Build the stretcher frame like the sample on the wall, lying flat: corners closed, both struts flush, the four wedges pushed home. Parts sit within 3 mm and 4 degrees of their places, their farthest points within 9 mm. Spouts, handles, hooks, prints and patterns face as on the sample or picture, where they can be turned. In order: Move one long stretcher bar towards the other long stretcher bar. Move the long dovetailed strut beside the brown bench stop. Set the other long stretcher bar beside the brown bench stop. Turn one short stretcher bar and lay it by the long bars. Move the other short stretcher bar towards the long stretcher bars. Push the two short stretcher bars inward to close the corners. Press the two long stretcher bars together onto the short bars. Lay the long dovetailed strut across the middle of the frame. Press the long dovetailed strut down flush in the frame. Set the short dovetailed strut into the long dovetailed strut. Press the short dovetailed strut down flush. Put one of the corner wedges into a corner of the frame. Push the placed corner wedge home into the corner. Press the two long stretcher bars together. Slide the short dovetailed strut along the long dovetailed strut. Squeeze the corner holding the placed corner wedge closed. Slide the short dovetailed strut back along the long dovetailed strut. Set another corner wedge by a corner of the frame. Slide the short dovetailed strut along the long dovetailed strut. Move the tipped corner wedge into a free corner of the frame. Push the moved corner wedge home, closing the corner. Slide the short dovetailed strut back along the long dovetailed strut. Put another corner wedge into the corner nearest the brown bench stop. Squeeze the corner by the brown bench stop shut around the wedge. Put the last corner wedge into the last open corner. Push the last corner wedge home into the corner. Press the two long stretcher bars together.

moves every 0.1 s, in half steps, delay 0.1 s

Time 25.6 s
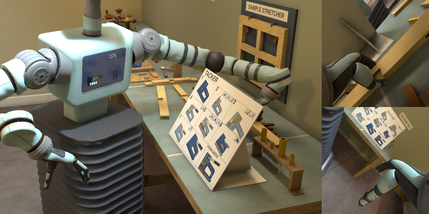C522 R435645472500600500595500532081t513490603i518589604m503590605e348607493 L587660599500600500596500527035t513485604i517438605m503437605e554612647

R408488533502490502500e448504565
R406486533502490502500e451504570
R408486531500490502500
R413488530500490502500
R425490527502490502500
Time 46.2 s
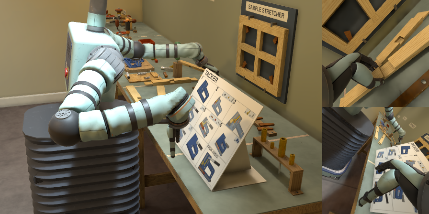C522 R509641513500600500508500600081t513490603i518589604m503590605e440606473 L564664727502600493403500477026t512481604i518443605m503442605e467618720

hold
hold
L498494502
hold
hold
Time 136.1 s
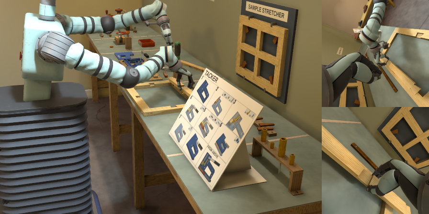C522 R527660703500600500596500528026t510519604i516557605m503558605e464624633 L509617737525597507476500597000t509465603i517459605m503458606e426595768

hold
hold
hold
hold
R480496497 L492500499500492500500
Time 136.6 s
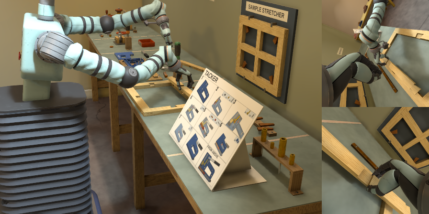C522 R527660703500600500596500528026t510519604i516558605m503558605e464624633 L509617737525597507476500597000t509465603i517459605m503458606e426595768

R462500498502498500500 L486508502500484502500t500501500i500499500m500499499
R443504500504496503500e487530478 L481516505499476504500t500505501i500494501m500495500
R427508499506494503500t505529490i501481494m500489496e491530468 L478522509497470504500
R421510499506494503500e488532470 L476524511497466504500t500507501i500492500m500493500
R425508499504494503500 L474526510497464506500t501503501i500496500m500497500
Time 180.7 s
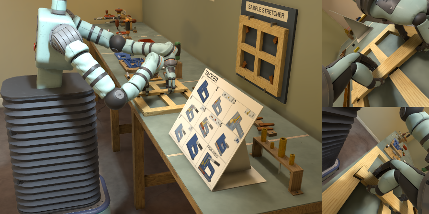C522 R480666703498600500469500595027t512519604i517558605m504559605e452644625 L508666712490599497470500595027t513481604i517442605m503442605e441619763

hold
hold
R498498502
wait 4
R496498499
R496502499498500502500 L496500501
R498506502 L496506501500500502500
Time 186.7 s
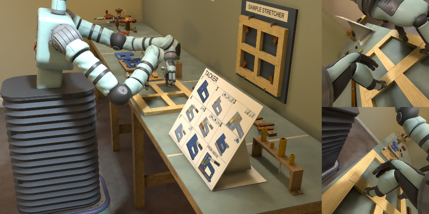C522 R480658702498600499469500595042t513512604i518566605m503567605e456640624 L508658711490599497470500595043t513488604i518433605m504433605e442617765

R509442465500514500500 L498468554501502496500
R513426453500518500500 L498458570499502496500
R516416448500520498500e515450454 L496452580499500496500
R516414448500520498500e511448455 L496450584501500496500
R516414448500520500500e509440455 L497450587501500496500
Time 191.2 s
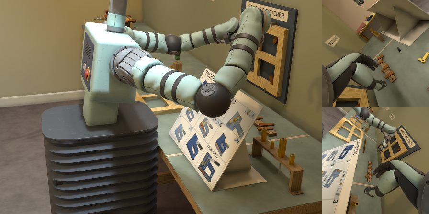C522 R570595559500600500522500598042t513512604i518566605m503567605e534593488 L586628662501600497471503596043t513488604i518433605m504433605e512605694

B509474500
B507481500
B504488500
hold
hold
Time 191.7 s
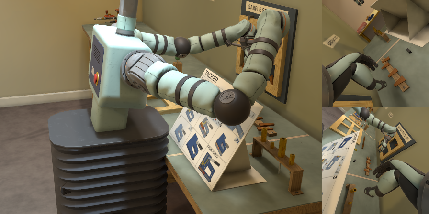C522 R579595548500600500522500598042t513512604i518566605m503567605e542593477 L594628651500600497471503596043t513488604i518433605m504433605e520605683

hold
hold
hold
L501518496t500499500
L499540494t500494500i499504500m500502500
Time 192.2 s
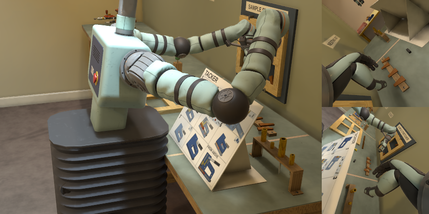C522 R579595549500600500522500598042t513512604i518566605m503567605e542593477 L594628651501600497471503596043t513488604i518433605m504433605e520605682

L499564492t500498500i500502500
L499582490t500493500i500504500m500502500
L502590488t501485497i500510498m500506499
L502586488500502500500t500499500i500501500m500501500
L499566490t500495499i500504500m500503500
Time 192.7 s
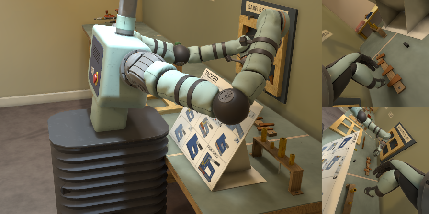C522 R579595549500600500522500598042t513512604i518566605m503567605e542593477 L595648648500600497471503596030t513480604i518439605m504436605e519614678

L499542494t499507501i500496501m500500501
L498518498502500498500
hold
Li500499500
L496496501
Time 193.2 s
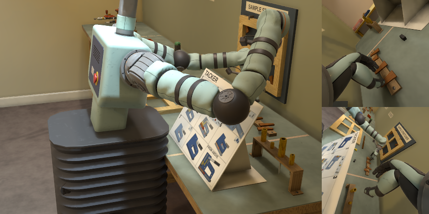C522 R579595549500600500522500598042t513512604i518566605m503567605e542593477 L595658647500600498472502596033t512483604i518438605m504438605e519618675

L496500501
L495514503
L493528503
L493534503498500500500
L493534503
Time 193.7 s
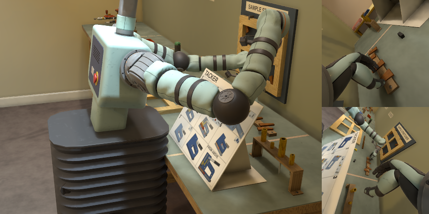C522 R579595549500600500522500598042t513512604i518566605m503567605e542593477 L595663647500600498472502596033t512483604i518438605m504438606e518619674

L496528501
L496520501
L496510501
hold
hold
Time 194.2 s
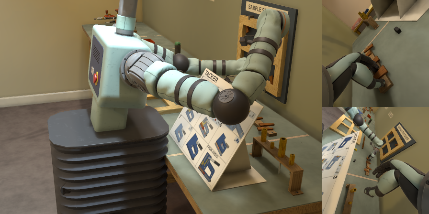C522 R579595549500600500522500598042t513512604i518566605m503567605e542593477 L595669647501600497472503596033t512484604i518438605m504438606e518621672

Lt501497500i500503500m500503500
Lt501495500i500505500m500506500
Li500505500
Lt500495500i500505500m500506500
Lt500495500i500505500
Lt500495500
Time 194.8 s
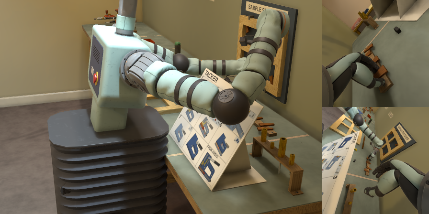C522 R579595549500600500522500598042t513512604i518566605m503567605e542593477 L595669647501600498472502596025t513481605i518443605m504444606e518621672

Lt500495500
Lt500497499i500502499m500501499
Lt501492498i500504499m500502499
Lt501491498i500505499m500503499
Lm500504499
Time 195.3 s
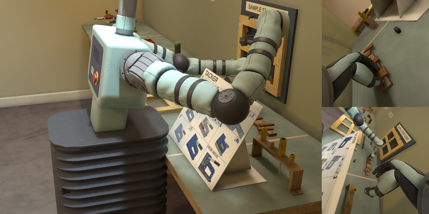C522 R579595549500600500522500598042t513512604i518566605m503567605e542593477 L595669647501600498472502596019t513478604i518447605m504447605e518621672

Li499505499
hold
hold
L494498499
L490498499
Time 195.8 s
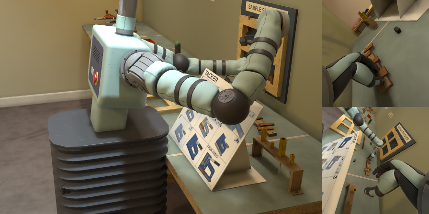C522 R579595549500600500522500598042t513512604i518566605m503567605e542593477 L595669647501600497472503596015t513477604i517449605m504449605e518621672

L484498498t500494499i500504499m500502500
L482498497i500503499
L482498497t501496499i500502499m500501500
Lt500499500i500501500
L494498501t500501500i500499500m500500499
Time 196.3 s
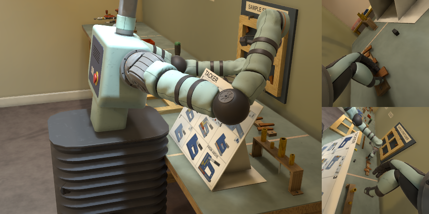C522 R579595549500600500522500598042t513512604i518566605m503567605e542593477 L592669646501600497472503596016t512477604i517449605m504449605e515624675

Lt500501500i500499500m500499499
Lt500502500i500498500m500498500
Lt500503500i500497500m500497500
Lt500507500i500493500m500492500
Lt500510500i500491500m500491500
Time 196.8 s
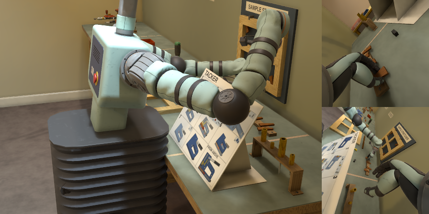C522 R579595549500600500522500598042t513512604i518566605m503567605e542593477 L591670646501600497472503596020t512478604i517446605m504447605e515625675

Lt501510500
Lt501508500m500496500
Lt501506500
hold
Lt500502500
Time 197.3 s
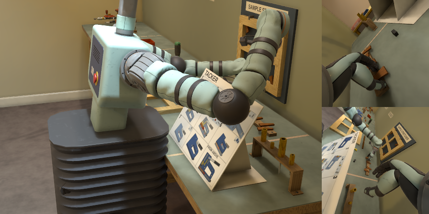C522 R579595549500600500522500598042t513512604i518566605m503567605e542593477 L591670646501600497472503596038t513488604i517437605m504438605e515625675

Lt500501500
Lt500499500
hold
L494498499t500498500
L484498498501500496500t500497500
L477498495501500492500
L482498495501500494500t500497500
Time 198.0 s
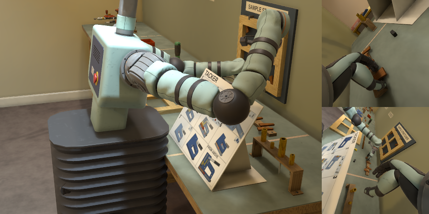C522 R579595549500600500522500598042t513512604i518566605m503567605e542593477 L590670646503600498472503596039t513488604i517437605m504437605e513626676

Lt500497500
hold
hold
L496496501
L496496501
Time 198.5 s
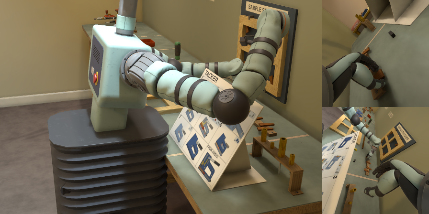C522 R579595549500600500522500598042t513512604i518566605m503567605e542593477 L589670645504600498472503596036t513485604i517437605m504437605e511628678

hold
L498498502t500495500i500503500m500501500
Lt500498500i500502500
hold
Lt500495499i500504499m500502500
Lt499500500i500501500m500499500
Lt500496500i500503500m500501500
Li500503501m500504501
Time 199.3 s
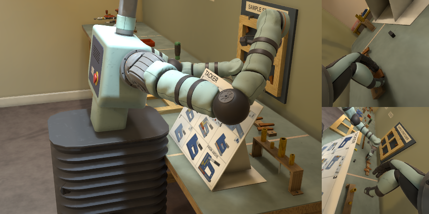C522 R579595549500600500522500598042t513512604i518566605m503567605e542593477 L588670645504600498472503596028t513480604i517441605m504439605e511628678

Li500504500
Lt500497500i500505500m500505500
Lt500497501i500506500m500506500
Lt500499501i500503500m500506500
Lt500502500i501500500m500505500
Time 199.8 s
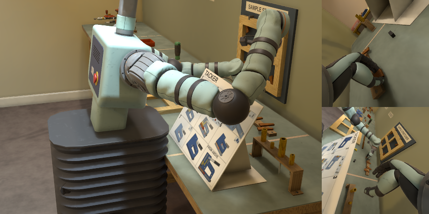C522 R579595549500600500522500598042t513512604i518566605m503567605e542593477 L588670646504600498472503596021t513478604i517446606m504444605e511628678

hold
Lt500488497i500508498m500502499
Lt501480495i499513496m500505498
Lt502475492i499516494m500507496
Lt503477492
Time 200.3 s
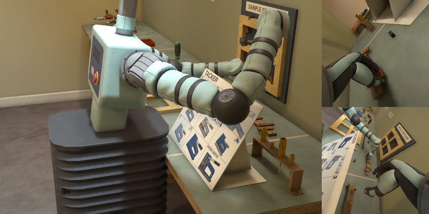C522 R579595549500600500522500598042t513512604i518566605m503567605e542593477 L588670646504600498472503596017t512477604i518447606m504448606e511628678

Li499516494
hold
hold
hold
hold
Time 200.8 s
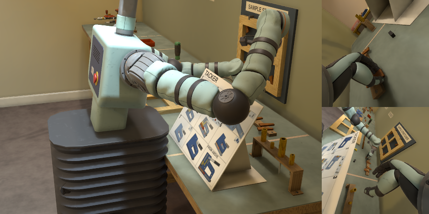C522 R579595549500600500522500598042t513512604i518566605m503567605e542593477 L588670646504600498472503596016t512476604i518448605m503448605e511628678

L498496500500500502500
L498496500497500508500
L498494502496500512500
L500494502496500514500
L500496502499500510500
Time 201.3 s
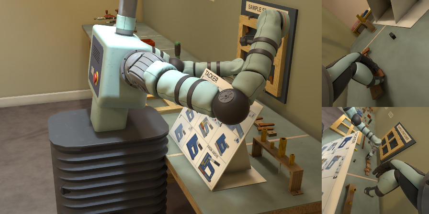C522 R579595549500600500522500598042t513512604i518566605m503567605e542593477 L588670645499600497472503596016t512476604i518448605m503448605e513627677

L498494500499500504500
L496496499
L496496501
hold
L498494502
L500490502500500498500
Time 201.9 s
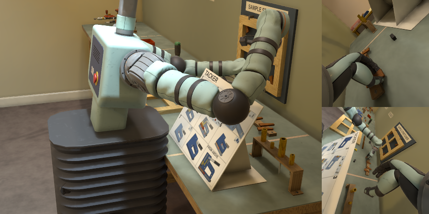C522 R579595549500600500522500598042t513512604i518566605m503567605e542593477 L588669645494600496472502596016t512476604i518448605m503448605e515625675

L502490502501500494500
L504494503501500492500
L504498503503500492500
L504498503503500492500
L504498503501500492500
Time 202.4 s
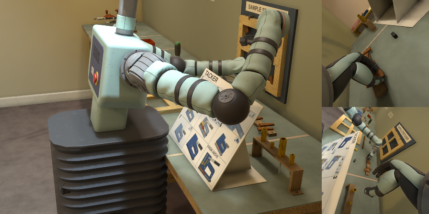C522 R579595549500600500522500598042t513512604i518566605m503567605e542593477 L590669646499600497472502596016t512476604i518448605m503448605e514625676

L504498503501500492500
hold
L500496502500500498500
L498496502
hold
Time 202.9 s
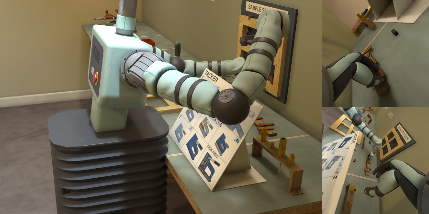C522 R579595549500600500522500598042t513512604i518566605m503567605e542593477 L592669646504600498472503596016t512476604i518448605m503448605e514626676

hold
Lt502488497i500508498m500503499
Lt500499500i500501500m500501500
Lt500501500i500499500m500499500
Lt500501500i500499500m500498500
Lt500501500i500498500m500498500
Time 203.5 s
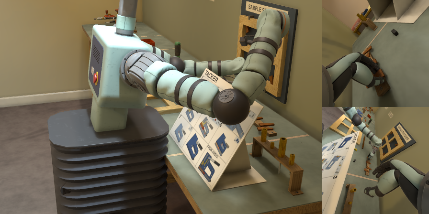C522 R579595549500600500522500598042t513512604i518566605m503567605e542593477 L592669646504600498472503596019t512478605i518446606m503448605e514626676

Lt500502500i500497500m500497500
Lt500508499i500491499m500492500
Lt500507500m500491500
Lt500504500
Li500498500
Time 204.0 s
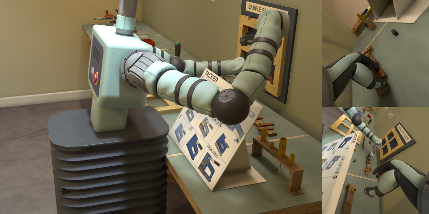C522 R579595549500600500522500598042t513512604i518566605m503567605e542593477 L592669646504600498472503596034t512485605i518437605m503438605e514626676

hold
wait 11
L498490500
L498478500
L502468502
L510462503499500504500
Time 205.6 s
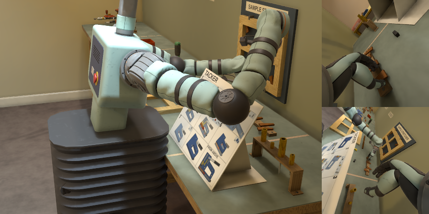C522 R579595549500600500522500598042t513512604i518566605m503567605e542593477 L592666646504600498472503596036t512485605i518436605m503436605e514625677

L514462502
L512466500499498504500
L506476501
L502488502
hold
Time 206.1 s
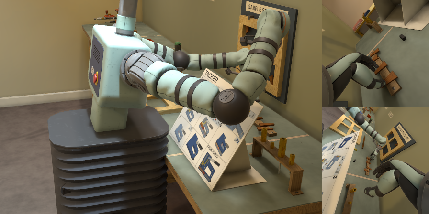C522 R579595549500600500522500598042t513512604i518566605m503567605e542593477 L595658646501600498471502596036t512485605i518436605m503436605e518619675

L496496501
hold
hold
L493514503498502500500t500499500i500501500m500501500
L491532505t501498500i499500500m501500500
